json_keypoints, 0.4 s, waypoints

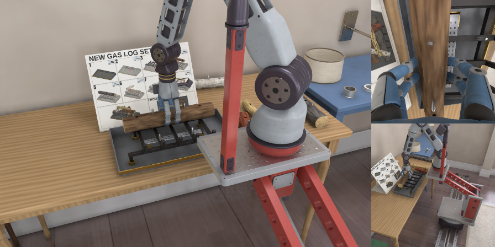R 590 247 93, 0 0 -100, -100 1 0, 55, tips 19 -36 146, 18 35 146, -18 35 146, -18 -36 147. Base. Camera -413 509 750, 79 -26 -56, -32 -95 -2
{"arm": {"points": [590.1, 247.3, 213.1, 627.5, 247.0, 93.0, 552.4, 247.9, 93.1], "thumb": [18.6, -36.2, 146.2], "index": [18.4, 34.9, 146.2], "middle": [-18.4, 34.9, 146.1], "ring": [-18.4, -36.3, 146.7]}, "base": [0.0, 0.0, 0.000]}

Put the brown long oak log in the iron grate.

{"arm": {"points": [591.2, 219.2, 259.8, 637.0, 215.3, 140.0, 546.3, 223.6, 139.6], "thumb": [18.6, -45.6, 146.1], "index": [18.4, 44.8, 146.2], "middle": [-18.4, 44.8, 146.1], "ring": [-18.4, -44.8, 146.3]}, "base": [0.0, -0.1, 0.000]}
